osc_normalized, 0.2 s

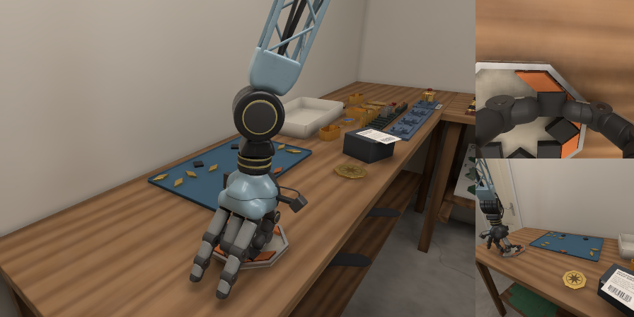R 651 221 17, 3 8 -100, 36 93 8, 22, tips 0 -27 158, 30 114 166, 0 18 160, -30 114 166. Camera 515 715 445, 28 -87 -41, -96 -30 -2

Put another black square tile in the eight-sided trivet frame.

[0.000, 0.000, 0.000, 0.002, 0.007, 0.000, 0.76, 0.000, -0.006, 0.004, 0.000, 0.000, 0.000, 0.000, 0.013, 0.007, 0.000, 0.000, 0.000]
